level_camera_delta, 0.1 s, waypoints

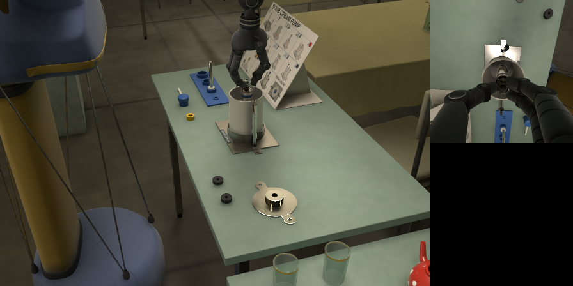R 85 675 1382, -2 100 0, -96 -2 -27, 15, tips 0 -19 176, 15 18 178, -15 19 178. Base. Camera 876, -2 55 84, 100 3 0

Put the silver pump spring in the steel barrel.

R500505501500500500485t500505498i500496498m500495499 B501500500
